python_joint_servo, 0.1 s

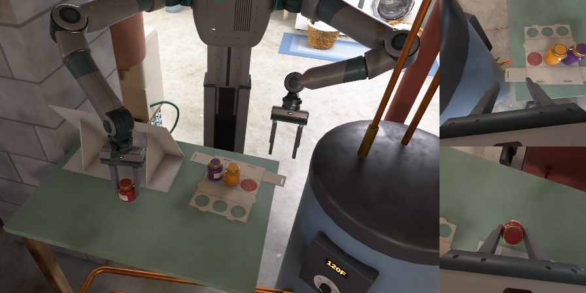R joints 91 39 -123 86 -95 52 54, 684 -312 75, 14 -1 -99, -7 -100 0, 57. L joints 83 48 -126 137 24 -69 -80, 480 213 93, 46 -9 -88, -18 -98 1, 74. Torso joints 911. Base. Camera 1425 -8 951, -75 -1 -67, -4 100 3
right.servo_j([1.584, 0.686, -2.149, 1.497, -1.649, 0.911, 0.938])
right.gripper.move(0.057)
left.servo_j([1.455, 0.833, -2.204, 2.392, 0.421, -1.199, -1.398])
left.gripper.move(0.074)
torso.move(0.911)
base.move(0.000, 0.000, 0.000)

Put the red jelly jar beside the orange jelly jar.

right.servo_j([1.593, 0.689, -2.147, 1.501, -1.642, 0.921, 0.933])
right.gripper.move(0.045)
